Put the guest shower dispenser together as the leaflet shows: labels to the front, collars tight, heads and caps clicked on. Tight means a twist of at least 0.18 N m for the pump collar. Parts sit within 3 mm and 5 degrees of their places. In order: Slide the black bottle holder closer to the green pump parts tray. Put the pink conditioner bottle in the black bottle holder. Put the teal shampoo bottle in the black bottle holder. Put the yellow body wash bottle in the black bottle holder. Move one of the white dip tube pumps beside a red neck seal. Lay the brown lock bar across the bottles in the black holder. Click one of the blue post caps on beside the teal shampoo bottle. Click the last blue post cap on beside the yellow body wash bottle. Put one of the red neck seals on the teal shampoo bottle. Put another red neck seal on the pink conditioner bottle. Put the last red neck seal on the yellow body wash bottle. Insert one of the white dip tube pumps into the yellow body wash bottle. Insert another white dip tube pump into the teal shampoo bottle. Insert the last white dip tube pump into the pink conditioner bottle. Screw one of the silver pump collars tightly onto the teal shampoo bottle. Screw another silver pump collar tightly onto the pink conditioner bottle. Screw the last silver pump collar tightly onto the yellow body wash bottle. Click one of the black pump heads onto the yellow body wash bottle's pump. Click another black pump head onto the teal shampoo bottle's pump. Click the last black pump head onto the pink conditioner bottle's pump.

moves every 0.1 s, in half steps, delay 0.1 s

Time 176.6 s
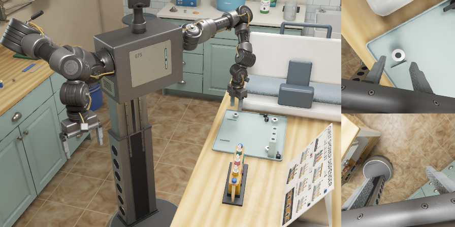C532 R422713523500600500420500440110e375625561 L582798721500600500554500416050e589685765

L503544499
L500536500
L500530500
L497518501
hold
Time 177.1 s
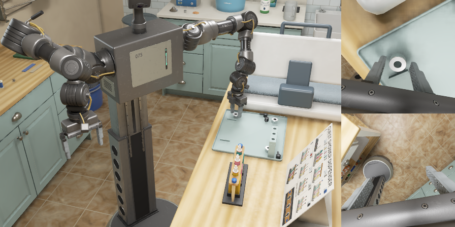C532 R422713523500600500420500440110e375625561 L582808721500600500554500416050e593689759

hold
L500500500500500500473
hold
hold
hold
hold
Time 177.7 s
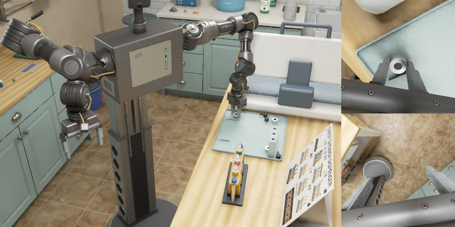C532 R422713523500600500420500440110e375625561 L582809721500600500554500416033e593689759

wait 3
L499484496
L497470484
L495460456
L492460423
L490460392
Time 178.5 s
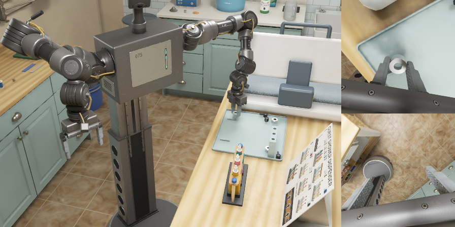C532 R422712523500600500420500440110e375625561 L581802713500600499554500416033e595689757

L488460379500502500500
L487458372
L486458374
L486458374
L485458376e539500346
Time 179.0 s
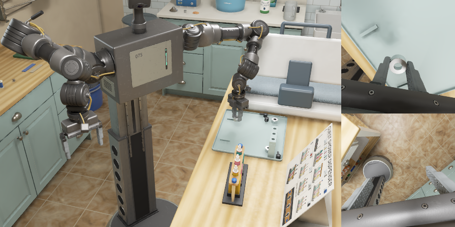C532 R422713523500600500420500440110e375625561 L578792685500600499554499416033e608696729

L484456373502502501500e532480341
L486456374e518464343
L486458374e506452349
L485458376e495444360
L485456376
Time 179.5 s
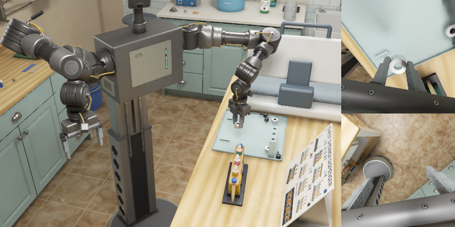C532 R422713522500600500420500440110e375625561 L575782654500600500553500415033e611687691

L485456376498502499500e475450380
L485458376e467450386
L487458376e461452395
L485456376
L487458383
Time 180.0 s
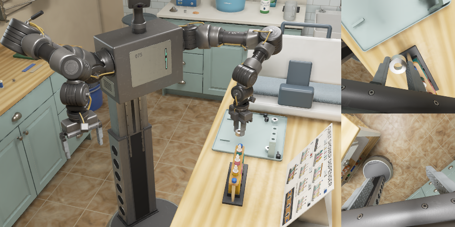C532 R422713523500600500420500440110e375625561 L571771623500600500552500415033e603675664

L489468407
L494478440
L497488467e484486475
L499492480e487484483
Le493488491
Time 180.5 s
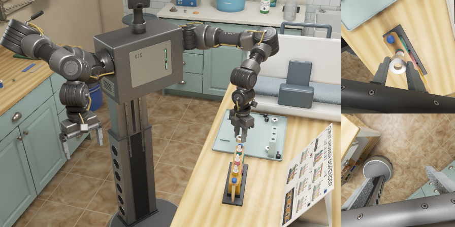C532 R422713523500600500420500440110e375625561 L569764604500600500552500415033e597671652

hold
hold
L500520500501500498500
L500542500
L500554500
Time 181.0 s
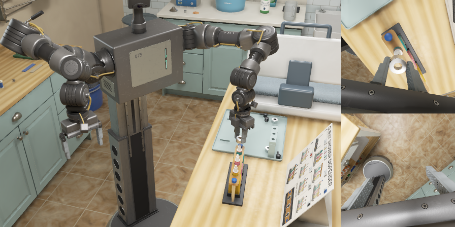C532 R422713523500600500420500440110e375625561 L568767604501600500552500415033e596673651

L502550501
L500532500500500500500
hold
hold
hold
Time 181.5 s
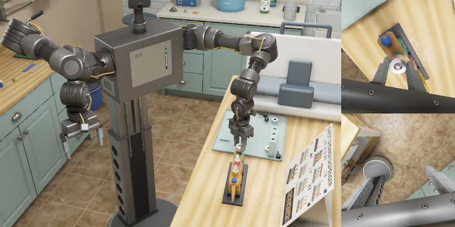C532 R422713523500600500420500440110e375625561 L569775604501600500552500415033e596678650

hold
L502500501500496500500
L502504501500474500500
L500506500500450500500
L497506501500434500500
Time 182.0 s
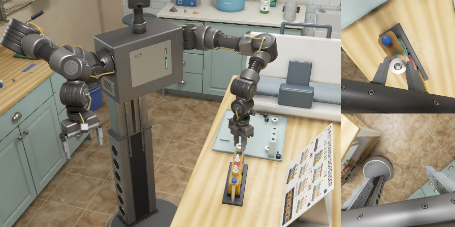C532 R422713523500600500420500440110e375625561 L569776604501600500566500425033e596680650

L500506500500432500500
L500508500500430500500
L500508500500432500500
L499508502500432500500
L499508502500430500500
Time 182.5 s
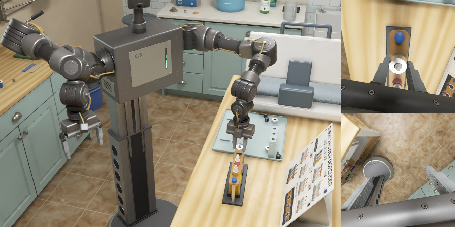C532 R422713523500600500420500440110e375625561 L568777604501600501595500469033e597684651

L500506500500430500500
L500506500499430502500
L498506499499432502500
L500506500500432500500
L498506499500432500500
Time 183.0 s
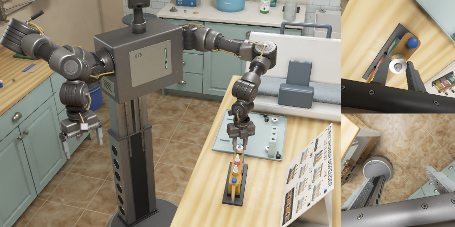C532 R422713523500600500420500440110e375625561 L569777604500600501596500528033e597688652

L498506499499436502500
L498504499499458502500
L500498500500482500500
hold
hold
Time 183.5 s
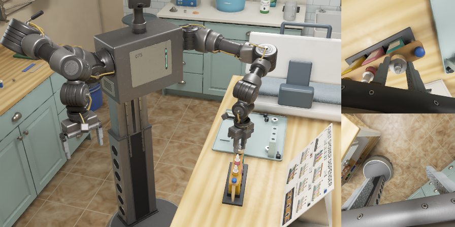C532 R422713523500600500420500440110e375625561 L569778604500600501580500561033e597690652

hold
L500498500500550500500e496466492
L500500500500600500500
L500498500500626500500e493462489
L500500500500626500500
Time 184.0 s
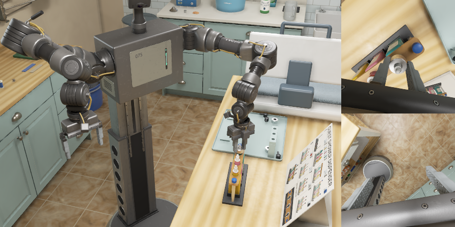C532 R422713523500600500420500440110e375625561 L569778604500600501598500522033e596685650

L500498500499628502500
L500498500499628502500e497478497
L500498500500630500500
L500498500500628500500
L500500500500628500500
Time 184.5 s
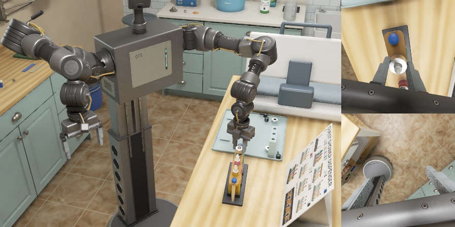C532 R422713523500600500420500440110e375625561 L569778604501600501555500416033e595679649

L500500500500630500500
L500500500500630500500
L501498498500628500500
L501498498499628502500e495476496
L498500499497630501500
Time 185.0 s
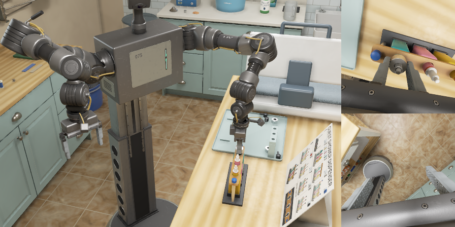C532 R422713523500600500420500440110e375625561 L569778604501600500459501409033e594675648

L498500499497630501500
L498500499498628499500
L499498497500628500500
L499498497500628500500e503500503
L498498499499628502500
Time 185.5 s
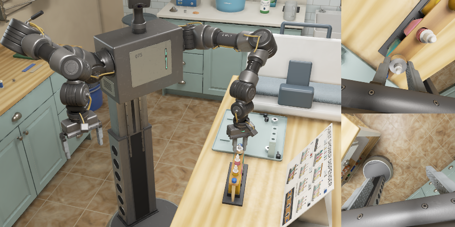C532 R422713523500600500420500440110e375625561 L569778604500600499400500496033e593671646

L499500502499628502500e507504509
L499500502499630502500
L498500499499630502500e503502503
L498498499500628500500e502504501
L498500499500628500500
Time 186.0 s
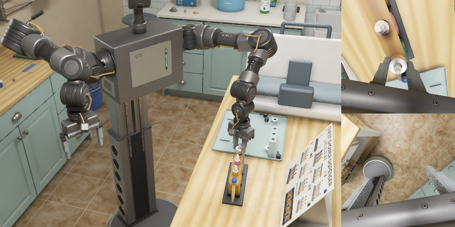C532 R422712523500600500420500440110e375625561 L568778604499600500453500588033e593672647

L500500500500628500500
L500498500499620502500
L500498500500580500500
L500498500498534499500
hold
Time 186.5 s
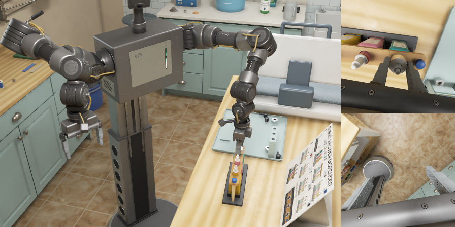C532 R422713523500600500420500440110e375625561 L568779604499600501539499592033e591669645

hold
hold
L498498499500498500514
L498500499500500500508
hold
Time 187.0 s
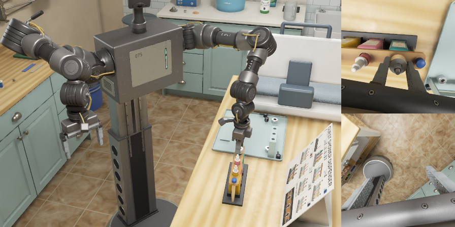C532 R422713523500600500420500440110e375625561 L568779604499600501540499592034e591669645

L500498500
hold
hold
L502500501498472499500
L502498501499426497500e506508506
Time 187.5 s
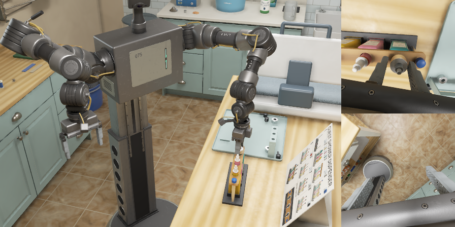C532 R422713523500600500420500440110e375625561 L568778604499600500535500594041e592669645

L500498500499388497500
L500500500501376498500
L499500502500372500500
L502500501500372500500e511520510
L502500501500372500500
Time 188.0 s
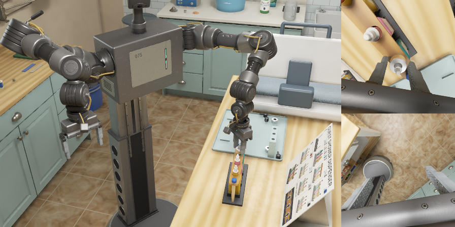C532 R422713523500600500420500440110e375625561 L568778604500600500438500578041e594674648

L500500500500372500500
L497500501500372500500
L500500500500372500500e504518506
L500500500500374500500
L500500500500374500500
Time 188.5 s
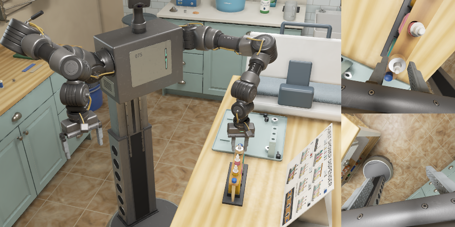C532 R422713523500600500420500440110e375625561 L568778604500600500402500480041e596680650

L500500500500374500500
L500500500500372500500
L500500500501372498500
L499500502501374498500e499502497
Re498498499 L499500502500372500500e499494497
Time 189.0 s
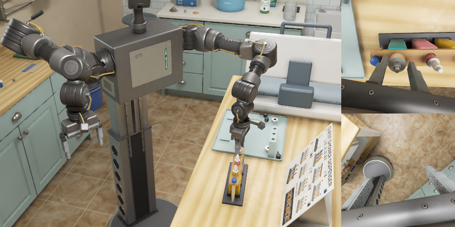C532 R422712523500600500420500440110e375625561 L568778604500600500484500401041e597685651

L500498500500372500500
Re502502501 L500502500500372500500e500500500
L502500501500374500500e500498500
L500500500500374500500
Re500500500 L499500502499372502500e500498500
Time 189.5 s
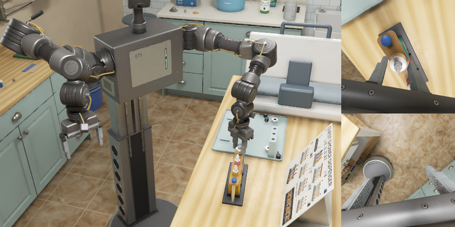C532 R422713523500600500420500440110e375625561 L569778604500600500574500432041e597685651

L500500500500372500500
Re500500500 L500498500500372500500e500500500
L500500500500372500500e500500500
Re500500500 L500500500500372500500e500496500
L500500500500400500488
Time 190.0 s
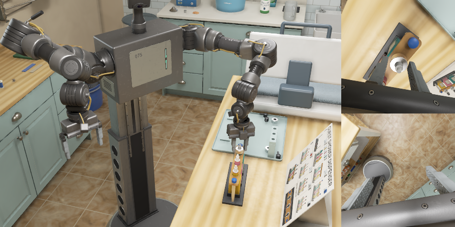C532 R422713523500600500420500440110e375625561 L568778604500600500594500535041e597684651

L499500502500446500500
hold
hold
hold
hold
L500500500499548502500
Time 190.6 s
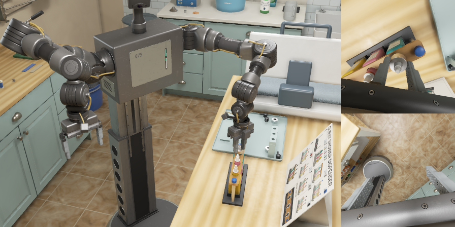C532 R422713523500600500420500440110e375625561 L568778604500600500583500556033e597685651

L500500500499598502500e499480497
L500500500500626500500
L498500499500628500500
L498500499500628500500
L500500500500628500500e493476491
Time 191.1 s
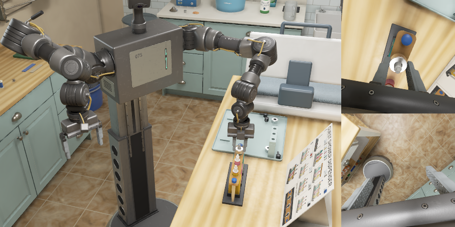C532 R422713523500600500420500440110e375625561 L568778604500600500593500463033e596681650

L500500500500626500500
L500500500500628500500
L500500500500628500500e491474490
L500500500500630500500
L500500500498628499500
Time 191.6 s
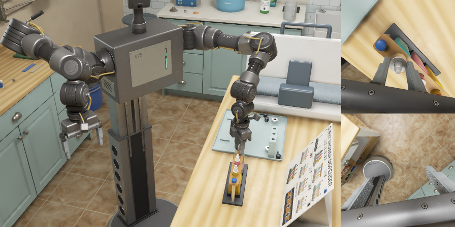C532 R422713523500600500420500440110e375625561 L568778604500600501509501400033e594675647

L500500500498628499500
L501500498500626500500
L501500498500628500500e497494497
L501500498499628502500
L500500500499628502500e506506506
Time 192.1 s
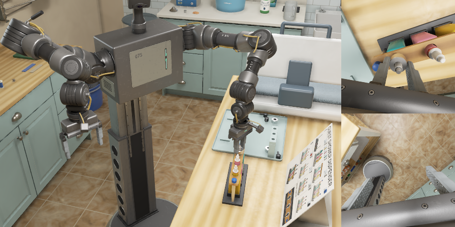C532 R422713523500600500420500440110e375625561 L569779604500600501415501447033e592672646

L500500500499630502500
L498500499497628501500e503508503
L498500499499628502500
L498500499500628500500e503504503
L499500502500628500500
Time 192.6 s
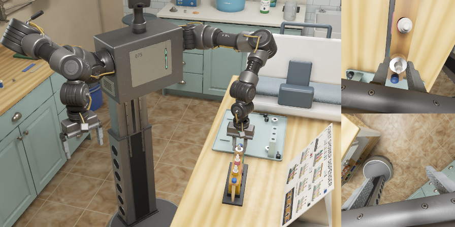C532 R422713523500600500420500440110e375625561 L568779604500600500421500561033e593672646

L500500500500628500500e503504503
L502500501500630500500
L500500500500628500500
L500500500500628500500
L500500500500620500500
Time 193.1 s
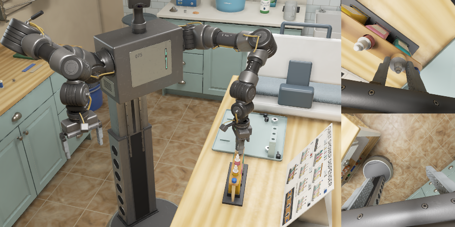C532 R422712523500600500420500440110e375625561 L568779604500600500509500600033e592670645

L500500500500578500500
hold
L501500498500506500500
hold
L500500500
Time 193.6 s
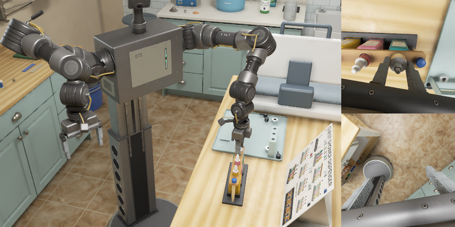C532 R422713523500600500420500440110e375625561 L569779604500600501542499591033e591669644

hold
L500500500498500499514
L500500500499500502508
hold
L500500500500500500500
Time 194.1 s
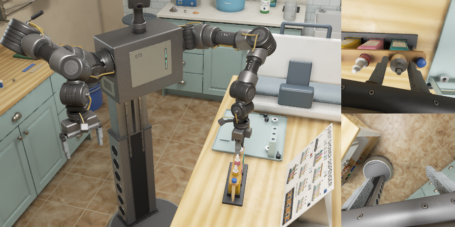C532 R422713523500600500420500440110e375625561 L568779604500600500542500591041e591669645

L500500500500476500500
L500500500500432500500
L500500500500398500500
L500500500500386500500
L499500502500384500500
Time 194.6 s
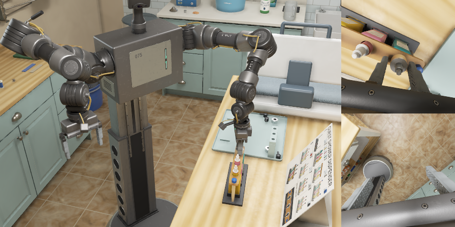C532 R422713523500600500420500440110e375625561 L568779604500600500485500599041e593672646

L499500502500384500500
L500500500500384500500
L500500500500384500500e506516506
L500500500501382498500
L500500500501382498500
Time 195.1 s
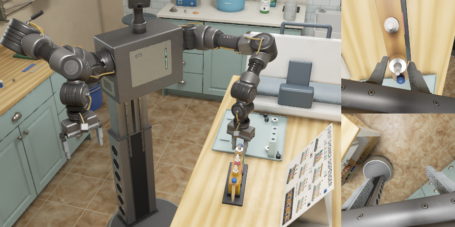C532 R422712523500600500420500440110e375625561 L568779604500600500409500541041e595677648

L500500500500408500488
L501500503500452500500
hold
hold
L498500499500500500500
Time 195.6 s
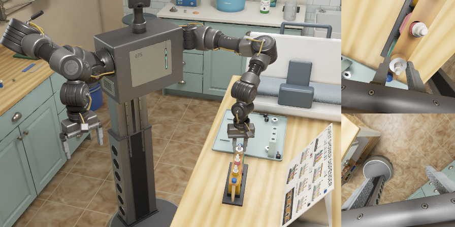C532 R422713523500600500420500440110e375625561 L569779604500600500400500500033e596680649

hold
hold
hold
L500500500500546500500
L500500500500592500500
L500500500500616500500e494476494
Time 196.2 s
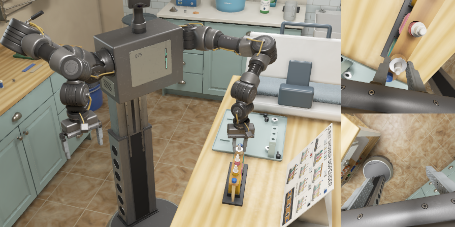C532 R422713523500600500420500440110e375625561 L568779604500600500404500529033e595679649

L500500500500612500500
L500500500500588500500
L500500500500562500500
L500500500500544500500
L500500500500538500500
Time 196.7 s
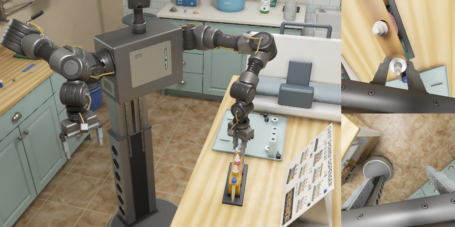C532 R422713523500600500420500440110e375625561 L568779604500600500442500582033e594675647

L500500500500538500500
L500500500500538500500
L500500500500540500500
L500500500500538500500
L500500500500540500500e497486497
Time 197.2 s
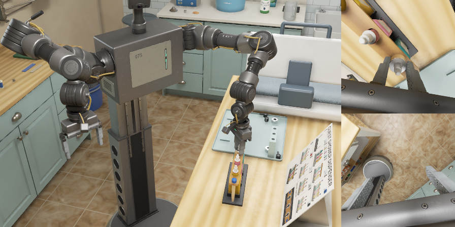C532 R422713523500600500420500440110e375625561 L568779604500600500472500596033e593674647

L500500500500538500500
L500500500500530500500
R500500500 L500500500500494500500
hold
hold
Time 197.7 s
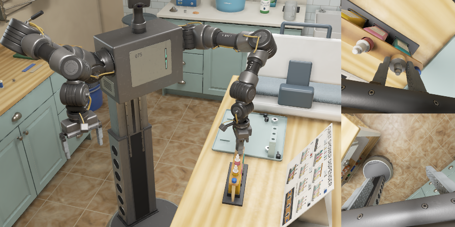C532 R422713523500600500420500440110e375625561 L568779604500600500487500599033e593673646

hold
hold
L500500500500514500500
L500500500500526500514
L500500500500522500508
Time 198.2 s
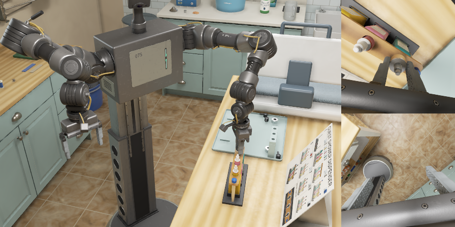C532 R422712523500600500420500440110e375625561 L568779604500600500494500600033e593672646

hold
hold
hold
hold
L499478502
L499456502500498500500
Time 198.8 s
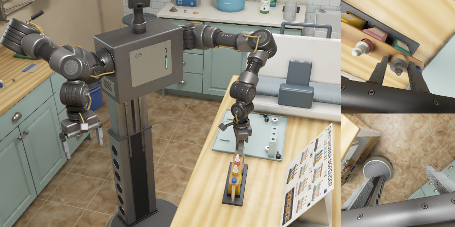C532 R422712523500600500420500440110e375625561 L568778604500600500498500600041e593671646

L502436505500490500500
L510436519500480500500
L531456549500472500500
L552482580500468500500
L568498605500464500500
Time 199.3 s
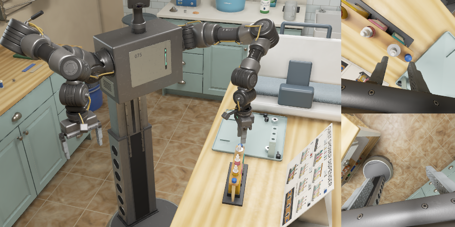C532 R422713522500600500420500440110e375625561 L574766612501600500481500598041e598663658

L572500618499462502500e559516630
L575500621500460500500e552520638
L574500620502460501500e541524640
L572500618502460501500e530528647
L572500618500460500500e518528651
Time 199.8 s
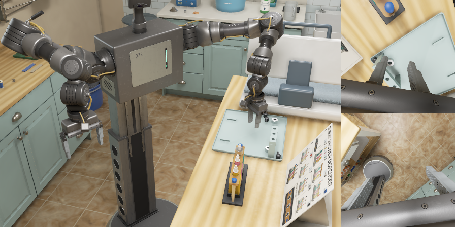C532 R422713523500600500420500440110e375625561 L594766644500600500446500584041e610668692

L572506618501460498500
L572512618503460499500
L569526614502460501500
L569538610500460500500
L568552607500460500500
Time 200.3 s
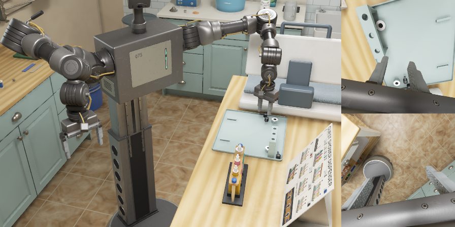C532 R422712523500600500420500440110e375625561 L610771670499600500422500563041e609676725

L564558604501460498500
L564564604501460498500
L565566602501460498500
L563566602500462500500
Re500498500 L558562593501466498500e483528534
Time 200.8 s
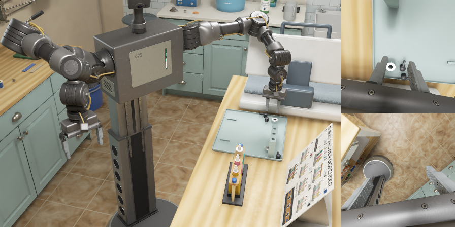C532 R422712523500600500420500440110e375625561 L626786696499600500406499533041e603685742

L540550566501476498500
L521538535501486498500
L509524510
L505516504500496500500
L502506501
